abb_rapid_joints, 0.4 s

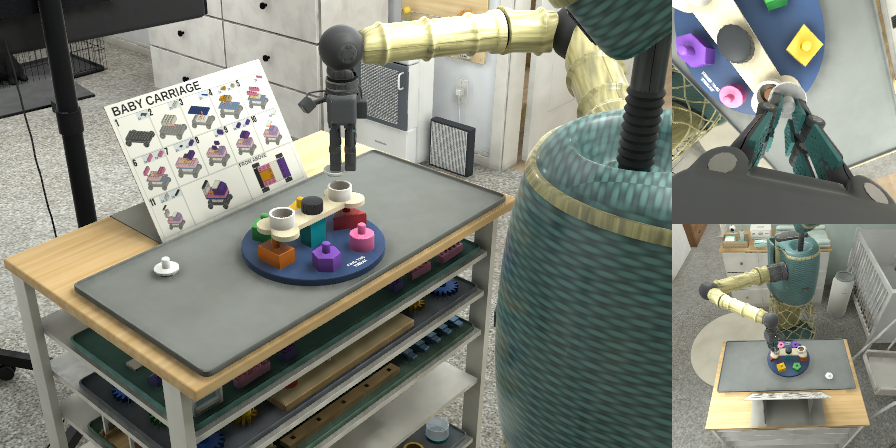R joints 120 72 66 114 101 90 18, 632 -398 165, 0 -1 -100, 37 -93 1, 14. Torso joints 543. Base. Camera -18 1059 871, 37 -80 -47, -91 -41 -2
MoveAbsJ [120.0,72.4,65.9,114.4,100.5,89.9,18.5], vmax, fine, tool0;
g_MoveTo 14.5;
Set_torso [542.9];
Set_base [0.0,0.0,0.0];

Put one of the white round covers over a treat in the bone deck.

MoveAbsJ [118.1,70.5,67.4,115.2,100.7,88.7,21.0], vmax, fine, tool0;
g_MoveTo 0.2;
